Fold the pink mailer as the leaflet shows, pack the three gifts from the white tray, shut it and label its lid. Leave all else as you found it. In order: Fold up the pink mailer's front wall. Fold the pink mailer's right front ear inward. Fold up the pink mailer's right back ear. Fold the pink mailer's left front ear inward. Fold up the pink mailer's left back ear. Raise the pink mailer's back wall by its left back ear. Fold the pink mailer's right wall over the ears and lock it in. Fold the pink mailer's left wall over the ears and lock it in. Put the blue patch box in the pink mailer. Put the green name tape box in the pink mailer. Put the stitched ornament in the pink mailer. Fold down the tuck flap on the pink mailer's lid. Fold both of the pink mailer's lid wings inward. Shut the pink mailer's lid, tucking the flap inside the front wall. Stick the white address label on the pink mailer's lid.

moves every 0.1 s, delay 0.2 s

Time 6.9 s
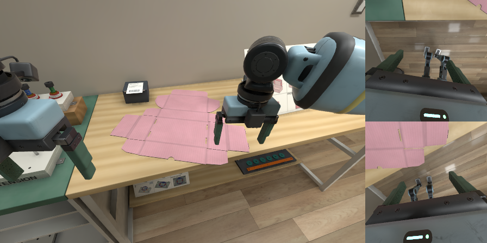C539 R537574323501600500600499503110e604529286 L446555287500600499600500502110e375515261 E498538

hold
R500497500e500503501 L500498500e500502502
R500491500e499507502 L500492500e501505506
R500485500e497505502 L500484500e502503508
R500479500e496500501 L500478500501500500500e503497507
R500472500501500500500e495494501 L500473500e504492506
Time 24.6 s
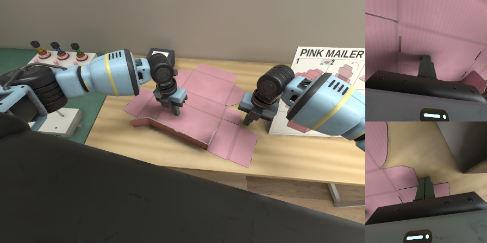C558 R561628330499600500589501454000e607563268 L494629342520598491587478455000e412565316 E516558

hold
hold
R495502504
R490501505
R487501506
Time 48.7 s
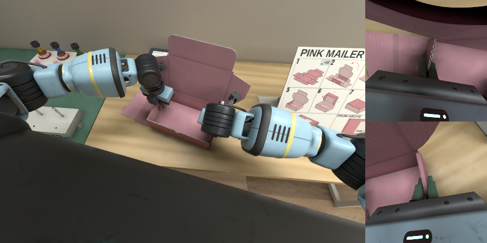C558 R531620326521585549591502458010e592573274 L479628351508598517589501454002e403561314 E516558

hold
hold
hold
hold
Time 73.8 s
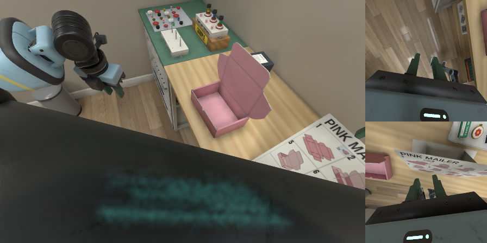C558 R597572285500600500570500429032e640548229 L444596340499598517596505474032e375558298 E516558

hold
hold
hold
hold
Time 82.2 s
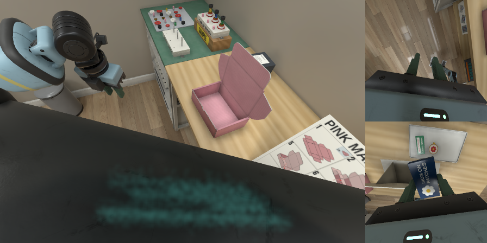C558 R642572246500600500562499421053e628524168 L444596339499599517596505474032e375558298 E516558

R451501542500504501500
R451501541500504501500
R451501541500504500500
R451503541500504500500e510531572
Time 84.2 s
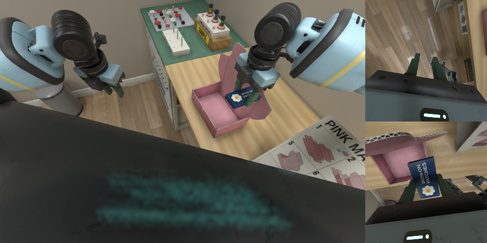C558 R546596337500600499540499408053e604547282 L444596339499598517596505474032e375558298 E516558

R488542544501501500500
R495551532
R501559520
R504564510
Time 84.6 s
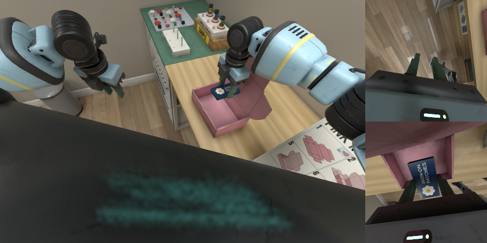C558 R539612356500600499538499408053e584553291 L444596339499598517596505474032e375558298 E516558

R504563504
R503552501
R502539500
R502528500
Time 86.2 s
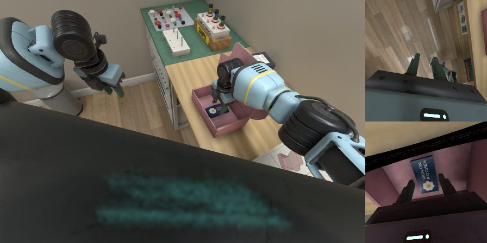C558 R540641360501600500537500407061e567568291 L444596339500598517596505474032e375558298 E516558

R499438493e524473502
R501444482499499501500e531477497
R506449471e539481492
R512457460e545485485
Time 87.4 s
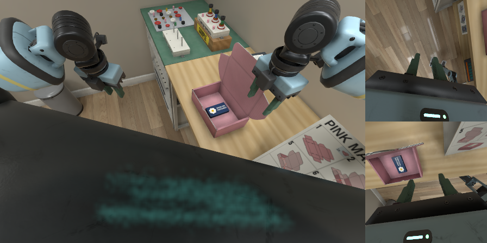C558 R556586319500600501540501408061e614547275 L444596340500598517596505474032e375558299 E516558

R550483468499498500500e534486451
R551484469e529492449
R551485469499499500500
R552485469500498500500
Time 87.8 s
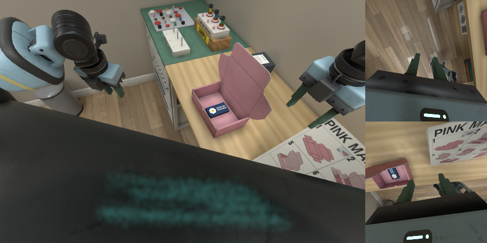C558 R577579305500600500542500409061e631540256 L444596340500598517596505474032e375558299 E516558

R553490469
R552492469500499500500
R553495468500499500500
R553498468500498499500
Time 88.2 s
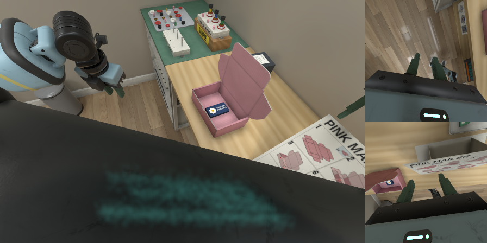C558 R600573292500600500543500410061e640538232 L444597340500598517596505474032e375558299 E516558

R553499468
R552500469499499500500
R553502469499498500500
R552507469
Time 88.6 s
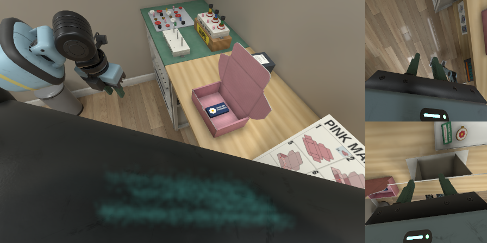C558 R622572278500600500545500411061e642538208 L444596340500598517596505474032e375558299 E516558

R551513469500499499500
R547524472
R542534476500499499500e492499475
R532546482e494501483
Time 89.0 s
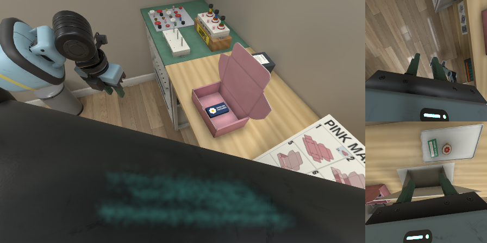C558 R645577265500600500547500412061e639536191 L444596340500598517596505474032e375558299 E516558

R521554488e497501492
R511558494e500503499
R504560498
R501560501
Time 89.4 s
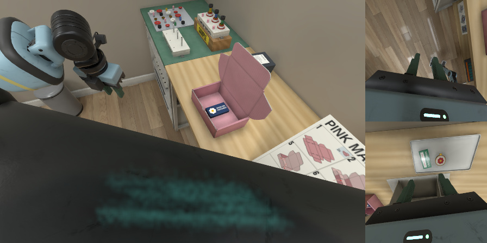C558 R657597257500600500548500412061e637536183 L444596340500598518596505474032e375558299 E516558

R500558500
R500545500
R500532500
R500516500
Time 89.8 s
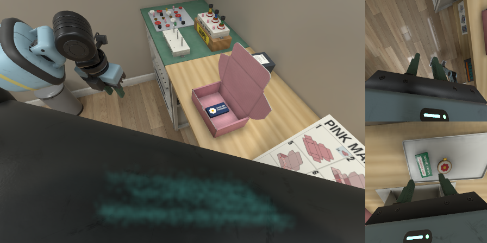C558 R657622257500600499548499412061e638538187 L444597340499598517596505474032e375558299 E516558

R500505500
hold
hold
R500513501500499500500
R500528503
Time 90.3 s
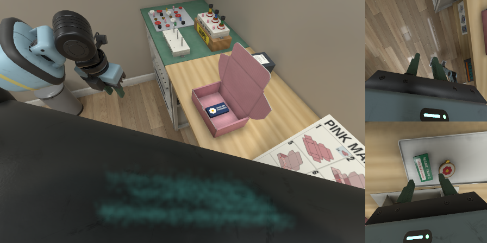C558 R657628257500600500548500412061e639540190 L444596340500598517596505474032e375558299 E516558

R500537503500499500500
R500537503
R500531501
R500524500
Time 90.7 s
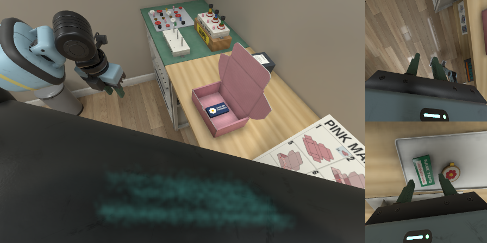C558 R657638258500600500549500413061e640542195 L444596340499598517596505474032e375558299 E516558

R500512500
R500504500
R500500500
hold
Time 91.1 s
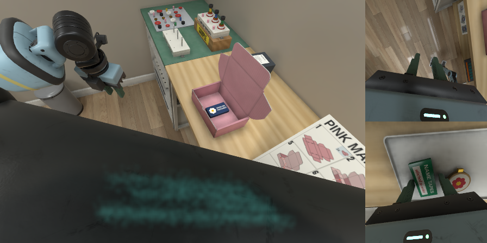C558 R657649258500600500549500413061e641546200 L444596340499598517596505474032e375558299 E516558

R500500500500499500496
hold
R500500500500500500496
hold
R500500500500500500496
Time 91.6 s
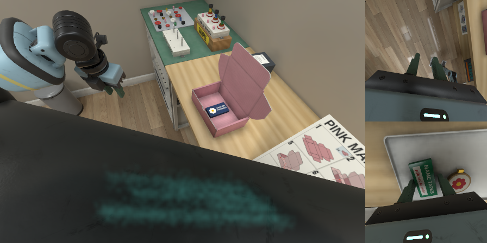C558 R657649259500600500550500413057e641546200 L444596340499598517596505474032e375558299 E516558

hold
R500500500500500500496
hold
R500500500500500500496
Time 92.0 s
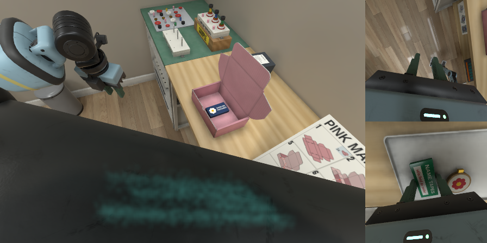C558 R657649259500600500550500413049e641546200 L444596340499598517596505474032e375558299 E516558

hold
R500498500
R500489500
R500478500
R500466500
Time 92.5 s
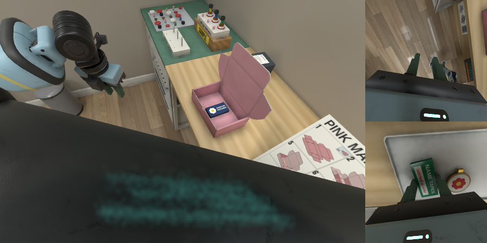C558 R657648258500600500550500413046e641546200 L444596340499598517596505474032e375558299 E516558

R499458500
R499451500
R499448500
R500448500e495494482
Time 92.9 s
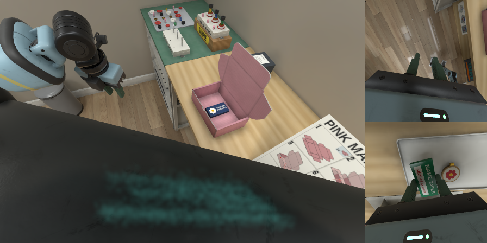C558 R657633259500600500550500413046e640541194 L444596340499598517596505474032e375558299 E516558

R500452500
R500463500
R500475500
R500488500
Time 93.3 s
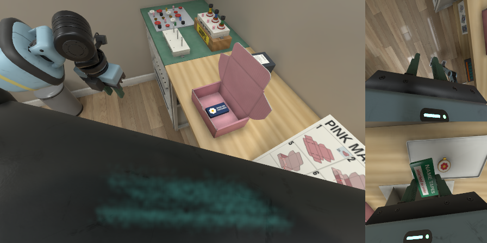C558 R657611258500600500550500413046e638538186 L444596339499598517596505474032e375558298 E516558

hold
hold
hold
hold
R500487500
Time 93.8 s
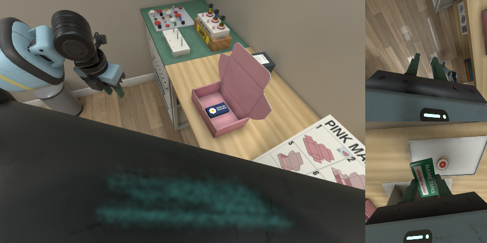C558 R657606258500600500550500413046e637537185 L444596339499598517596505474032e375558298 E516558

R499472500
R495457502
R490448505
R479448511500501501500
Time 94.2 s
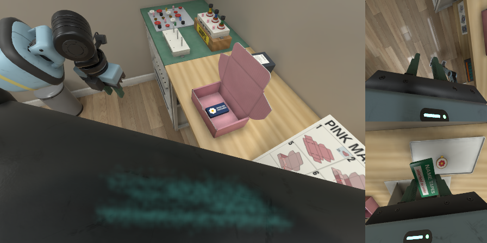C558 R657598258500600500550500413046e637536184 L444596339499598517596505474032e375558298 E516558

R468454518
R458465524499501500500
R452476528499501500500
R449487530500502501500
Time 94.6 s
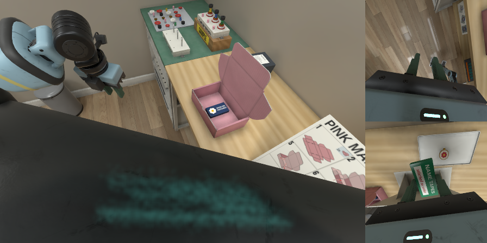C558 R646577264500600500548500413046e638536187 L444596340499598517596505474032e375558299 E516558

R448494531500502501500
R447499531e505501545
R446501531500502500500
R446501531
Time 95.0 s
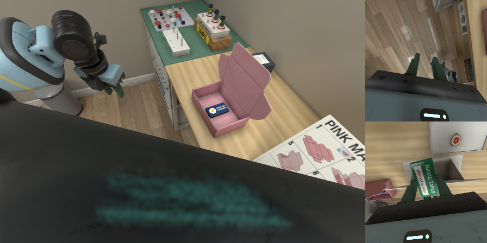C558 R624572277500600500546500411046e641538202 L444596340499598517596505474032e375558299 E516558

R446503531500502501500
R447505531500502501500
R447509531
R448513530500502500500e484503554
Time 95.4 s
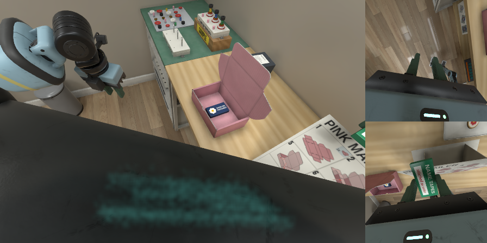C558 R601573290500600500544500410046e641539225 L444596340499598517596505474032e375558299 E516558

R448515530e480503553
R448516530501502500500e475505551
R448516530501502501500e471507549
R451518531500502501500
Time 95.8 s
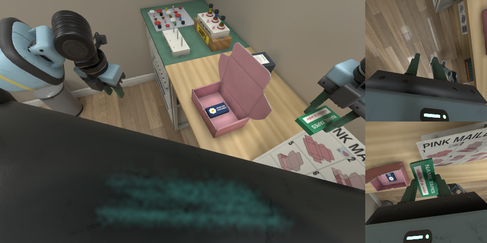C558 R578578303501600499542499409046e634540248 L444596339499598517596505474032e375558298 E516558

R453522533
R459526536501501500500
R465531539501501500500
R473536542
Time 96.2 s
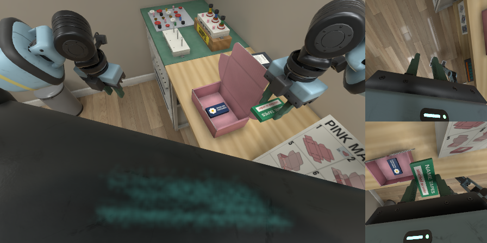C558 R557587317500600499540499408046e620544269 L444596339499598517596505474032e375558298 E516558

R480540542501501500500
R486545539e470517517
R491550534e473519513
R497555524e479524506
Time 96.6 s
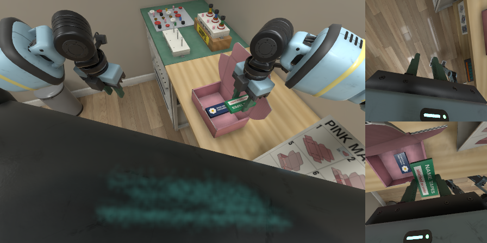C558 R546603334500600499538499407046e605551282 L444596340499598517596505474032e375558298 E516558

R501560515e484528501
R504560508e488527498
R504558503e489527496
R503546501e491522496
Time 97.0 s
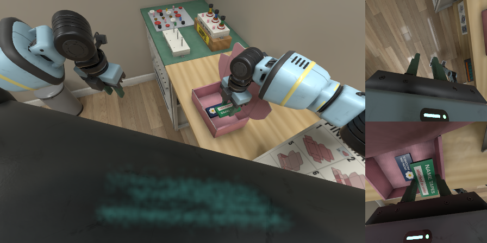C558 R544627343500600500538500408046e594560285 L444596340499598517596505474032e375558299 E516558

R501534500500500500500e492516497
R501524499e494511498
R501518499
R501510500
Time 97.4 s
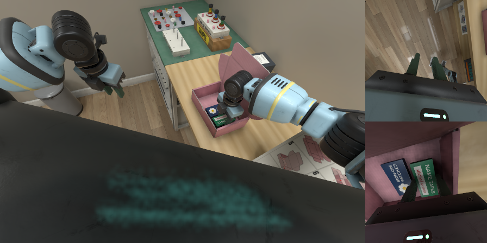C558 R544645343500600500538500408046e590570284 L444596339499598517596505474032e375558298 E516558

hold
hold
hold
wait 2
R501500500
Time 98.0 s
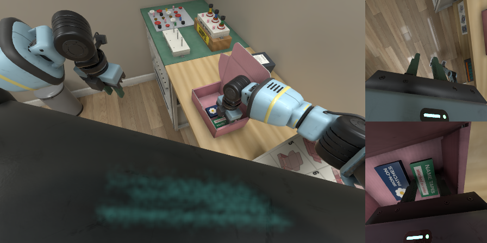C558 R545649343500600500538500408046e588572284 L444596340499598517596505474032e375558299 E516558

hold
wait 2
R500500500500500500510
R500500500500500500508
hold
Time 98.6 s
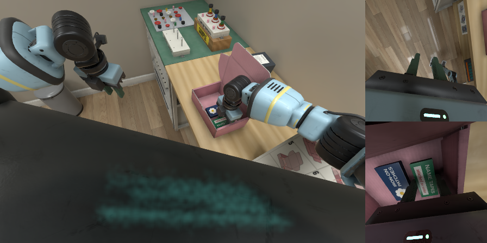C558 R545649343500600500538500408046e588572284 L444596340499598517596505474032e375558299 E516558

hold
R500493500
R500480500
R500464500
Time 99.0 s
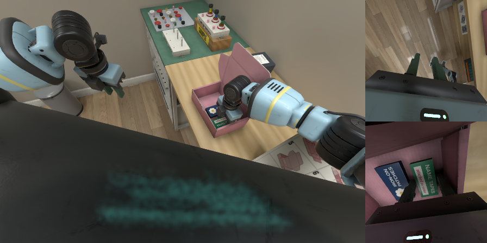C558 R545648343500600500538500408054e589572284 L444596340499598517596505474032e375558299 E516558

R499451500
R499442498e514471504
R498439495e514469503
R500441488e516471499
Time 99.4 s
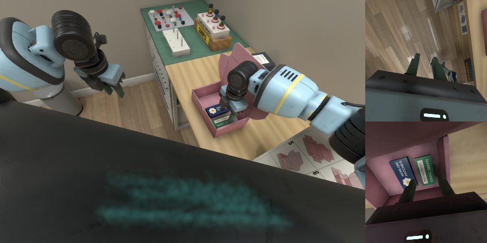C558 R545631343500600500538500407054e593566284 L444596340500598517596505474032e375558299 E516558

R504444479e521475494
R510448470e527477488
R514455463499501501500e531481483
R519459459
